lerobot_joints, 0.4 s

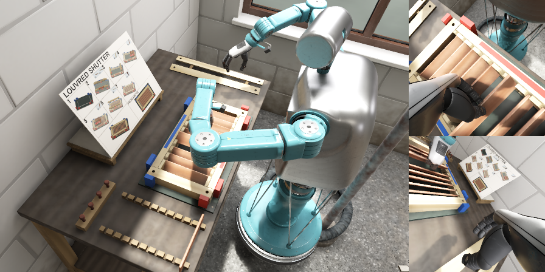R joints 115 76 -105 134 71 -54 35, 442 -240 122, 0 0 -100, 86 50 0, 49, tips 15 14 124, 21 79 126, 4 79 125. L joints 94 31 -89 106 83 -96 -18, 441 170 62, 1 68 -73, 6 73 68, 2, tips 15 -38 124, 21 -55 126, 4 -55 125. Torso joints 231. Base. Camera 192 948 1040, 19 -62 -76, -93 -36 7
{"right_j1.pos": 114.7, "right_j2.pos": 76.1, "right_j3.pos": -105.1, "right_j4.pos": 134.5, "right_j5.pos": 70.9, "right_j6.pos": -54.3, "right_j7.pos": 34.8, "right_grip.pos": 51, "right_thumb_x.pos": 15.4, "right_thumb_y.pos": 14.5, "right_thumb_z.pos": 124.2, "right_index_x.pos": 21.3, "right_index_y.pos": 78.7, "right_index_z.pos": 125.7, "right_middle_x.pos": 4.4, "right_middle_y.pos": 78.9, "right_middle_z.pos": 125.4, "left_j1.pos": 93.6, "left_j2.pos": 31.4, "left_j3.pos": -88.7, "left_j4.pos": 106.3, "left_j5.pos": 82.7, "left_j6.pos": -95.6, "left_j7.pos": -18.4, "left_grip.pos": 2, "left_thumb_x.pos": 15.3, "left_thumb_y.pos": -38.2, "left_thumb_z.pos": 124.5, "left_index_x.pos": 20.6, "left_index_y.pos": -55.1, "left_index_z.pos": 125.7, "left_middle_x.pos": 3.8, "left_middle_y.pos": -54.7, "left_middle_z.pos": 125.5, "t1.pos": 231.1, "forward.pos": 0.0, "left.pos": 0.0, "turn_left.pos": 0.0}

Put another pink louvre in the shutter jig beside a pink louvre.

{"right_j1.pos": 114.7, "right_j2.pos": 76.1, "right_j3.pos": -105.1, "right_j4.pos": 134.5, "right_j5.pos": 70.9, "right_j6.pos": -54.3, "right_j7.pos": 34.8, "right_grip.pos": 52, "right_thumb_x.pos": 15.5, "right_thumb_y.pos": 14.1, "right_thumb_z.pos": 124.2, "right_index_x.pos": 21.3, "right_index_y.pos": 78.2, "right_index_z.pos": 125.7, "right_middle_x.pos": 4.4, "right_middle_y.pos": 78.5, "right_middle_z.pos": 125.3, "left_j1.pos": 91.3, "left_j2.pos": 35.0, "left_j3.pos": -90.0, "left_j4.pos": 107.2, "left_j5.pos": 80.0, "left_j6.pos": -93.4, "left_j7.pos": -20.8, "left_grip.pos": 0, "left_thumb_x.pos": 16.3, "left_thumb_y.pos": -53.9, "left_thumb_z.pos": 119.0, "left_index_x.pos": 20.0, "left_index_y.pos": -44.2, "left_index_z.pos": 121.5, "left_middle_x.pos": 4.2, "left_middle_y.pos": -48.5, "left_middle_z.pos": 122.6, "t1.pos": 231.1, "forward.pos": 0.1, "left.pos": 0.0, "turn_left.pos": 0.0}
